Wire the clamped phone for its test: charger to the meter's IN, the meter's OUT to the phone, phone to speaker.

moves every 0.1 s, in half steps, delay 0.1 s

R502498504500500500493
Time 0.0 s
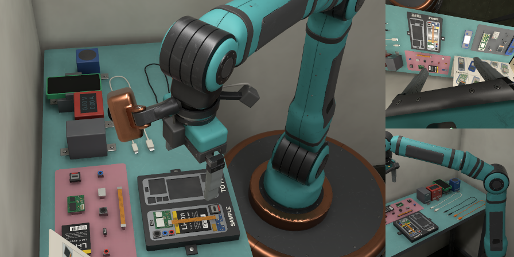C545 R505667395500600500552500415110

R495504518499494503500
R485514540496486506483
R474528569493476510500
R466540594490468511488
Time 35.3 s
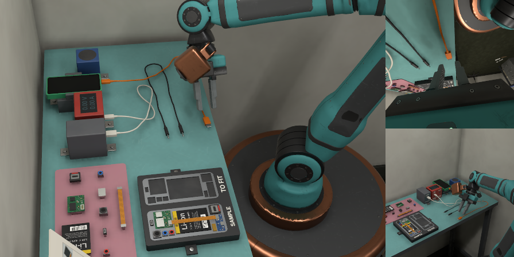C545 R518736506515584448596500527026

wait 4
R501500502
hold
hold
R501498502
hold
hold
R503516497
R504534494500502500500
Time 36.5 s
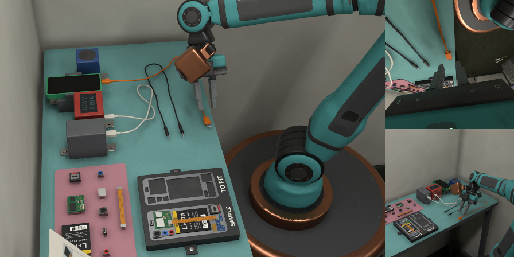C545 R518736506515584448596500527026

R503544492
R504538494
R503526497
R504516498
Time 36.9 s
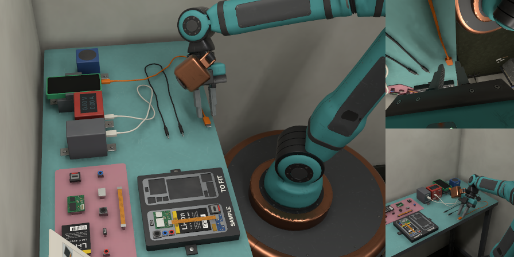C545 R518743505514584448597500526026

hold
R502504499
hold
R500500500500500500474
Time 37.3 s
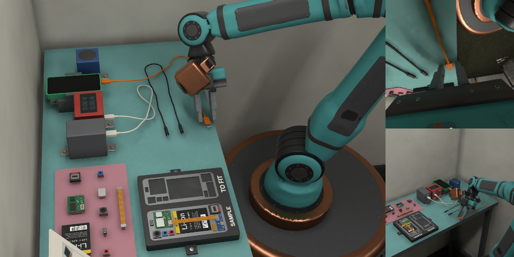C545 R518745505514584448597500526026

R501498502
hold
hold
hold
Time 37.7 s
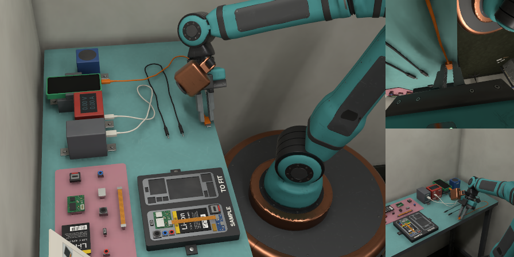C545 R518745505514584448597500526015

hold
R499482503498506501500
R495466504498516501500
R487452506500528500500
R478450505500538500500
R469452503500544500500
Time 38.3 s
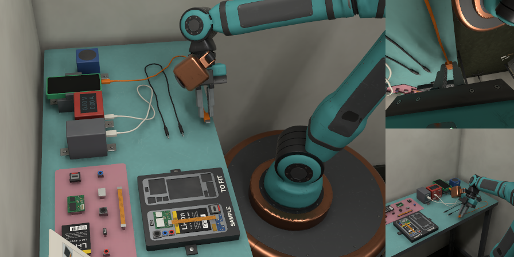C545 R517739505509584447599500515015

R461456502498546501500
R454462501501546502500
R450468501499546503500
R445474501501546502500
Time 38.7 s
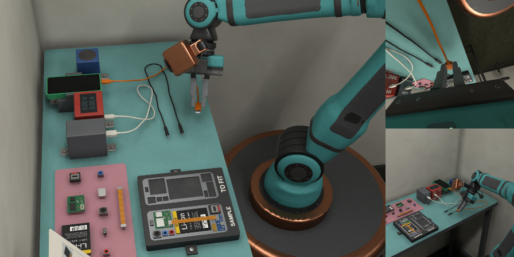C545 R510732505494584446599500488015

R445478501498546501500
R441482500500546500500
R441486500499546503500
R440490499501546502500
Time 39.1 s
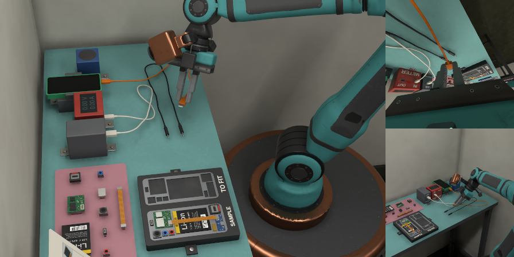C545 R500728505479584450592499461015

R442494498499546503500
R441496500499546503500
R442498502499546503500
R442500502501546502500
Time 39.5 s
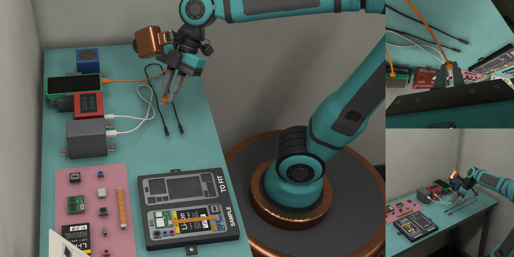C545 R489728505466584457578499437015

R443504500501546502500
R444506501501546502500
R444508501501546502500
R444510503500546500500
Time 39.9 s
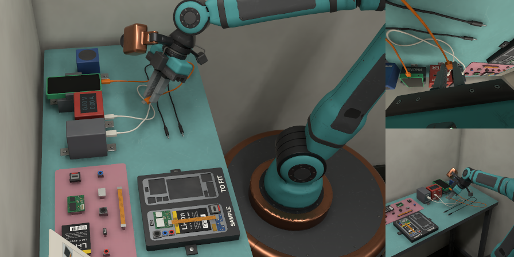C545 R479729505455584469557500418015

R447512504500546500500
R451512503499542503500
R455512503499540503500
R457512502501534502500
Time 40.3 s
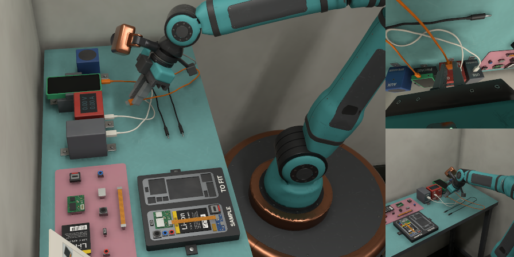C545 R469731505448583482533500406015

R460512503500528500500
R469508503500516500500
R479502503500508500500
R490500502
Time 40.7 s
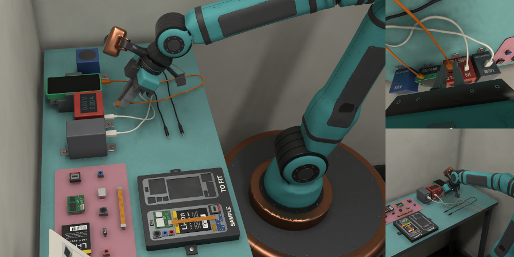C545 R462733506446583490518500402015

R496498500
R498498501
hold
hold
